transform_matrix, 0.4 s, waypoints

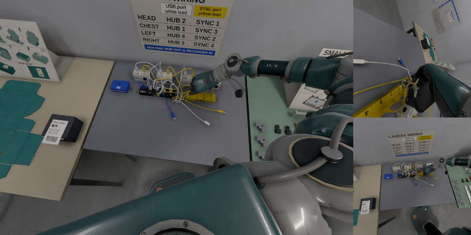R 480 -248 117, 38 7 -92, -12 99 3, 8, tips 17 30 107, 18 64 108, 6 43 74, -10 40 66, -21 39 60. Base. Head -18 65. Camera 110 -24 741, 39 -13 -91, -31 -95 0
matrix: -0.917 -0.125 0.379 0.480 -0.105 0.992 0.072 -0.248 -0.385 0.027 -0.923 0.117; gripper: 0.008; thumb: 0.017 0.030 0.107; index: 0.018 0.064 0.108; middle: 0.006 0.043 0.074; ring: -0.010 0.040 0.066; little: -0.021 0.039 0.060
base: 0.000 0.000 0.000
head: -0.316 1.142

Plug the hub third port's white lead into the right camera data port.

matrix: -0.937 -0.350 0.007 0.432 -0.350 0.937 0.020 -0.243 -0.014 0.016 -1.000 0.084; middle: 0.006 0.044 0.074; ring: -0.010 0.041 0.066; little: -0.021 0.038 0.060
